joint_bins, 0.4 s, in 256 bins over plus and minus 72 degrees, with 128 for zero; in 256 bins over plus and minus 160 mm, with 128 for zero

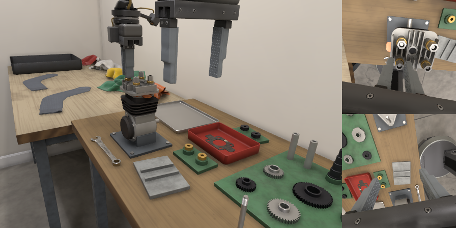R joints 127 43 -118 124 -74 21 74, 444 -298 266, 0 0 -100, -100 -6 0, 76. L joints 114 1 -112 106 -63 18 10, 454 20 202, 0 0 -100, -7 -100 0, 21. Torso joints 767. Base. Camera 235 -590 339, 47 80 -37, 87 -49 3

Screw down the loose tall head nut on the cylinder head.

128 128 128 128 128 128 128 175 122 130 136 127 119 125 212 49 128 128 128 128
